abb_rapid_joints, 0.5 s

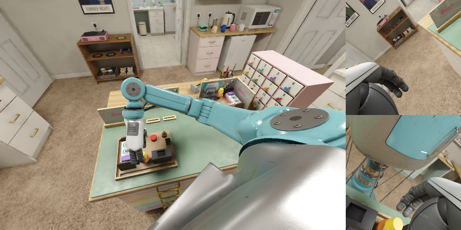R joints 52 29 -45 108 94 -106 -66, 353 -114 113, -1 -1 -100, -71 71 0, 38, tips 15 20 124, 24 73 125, 7 73 125. L joints 115 85 -106 133 74 -58 33, 418 299 196, 0 -1 -100, -94 35 -1, 60, tips 15 -9 125, 24 -84 125, 7 -84 125. Torso joints 319. Base. Head -42 47. Camera 123 -53 534, 50 -46 -73, -67 -74 0
T_ROB_R: MoveAbsJ [52.0,29.5,-44.6,107.8,94.0,-105.6,-66.1], vmax, fine, tool0;
T_ROB_R: g_MoveTo 37.9;
T_ROB_R: Set_thumb [14.7,20.4,124.4];
T_ROB_R: Set_index [24.2,73.2,125.1];
T_ROB_R: Set_middle [6.8,73.3,125.4];
T_ROB_L: MoveAbsJ [114.7,84.9,-105.9,132.9,73.6,-57.6,33.0], vmax, fine, tool0;
T_ROB_L: g_MoveTo 59.6;
T_ROB_L: Set_thumb [15.1,-9.4,124.6];
T_ROB_L: Set_index [24.2,-84.2,125.5];
T_ROB_L: Set_middle [6.8,-83.8,125.0];
Set_torso [318.5];
Set_base [0.0,0.0,0.0];
Set_head [-42.1,47.1];

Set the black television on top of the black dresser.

T_ROB_R: MoveAbsJ [47.5,42.0,-34.9,113.6,97.6,-101.1,-58.6], vmax, fine, tool0;
T_ROB_R: g_MoveTo 37.7;
T_ROB_R: Set_thumb [14.8,20.4,124.4];
T_ROB_R: Set_index [24.2,73.2,125.0];
T_ROB_R: Set_middle [6.8,73.4,125.3];
T_ROB_L: g_MoveTo 59.5;
T_ROB_L: Set_thumb [15.1,-10.0,124.5];
T_ROB_L: Set_index [24.2,-83.5,125.5];
T_ROB_L: Set_middle [6.8,-83.1,125.0];
